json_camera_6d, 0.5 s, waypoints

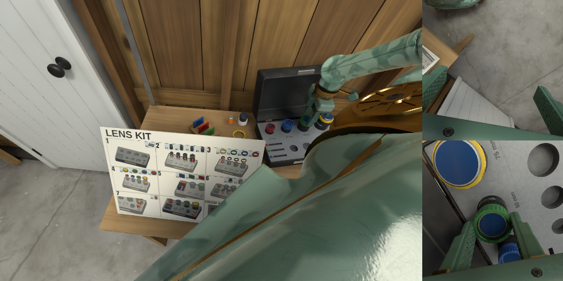R 370 -84 724, 0 58 82, -6 82 -58, 44. L -414 192 252, 0 58 81, -91 34 -24, 110. Base. Head -42 55. Camera 1443, 0 -57 -82
{"right": {"position": [0.370, -0.084, 0.724], "rotation": [0.998, 0.046, -0.036, -0.058, 0.816, -0.575], "gripper": 0.044}, "left": {"position": [-0.414, 0.192, 0.252], "rotation": [0.418, 0.740, -0.527, -0.908, 0.339, -0.245], "gripper": 0.110}, "base": [0.000, 0.000, 0.000], "head": [-0.734, 0.959]}

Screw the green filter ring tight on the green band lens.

{"right": {"position": [0.369, -0.081, 0.730], "rotation": [0.343, 0.767, -0.542, -0.939, 0.281, -0.198], "gripper": 0.034}, "left": {"position": [-0.414, 0.191, 0.252], "rotation": [0.418, 0.740, -0.527, -0.908, 0.339, -0.245], "gripper": 0.110}, "base": [0.000, 0.000, 0.000], "head": [-0.732, 0.958]}
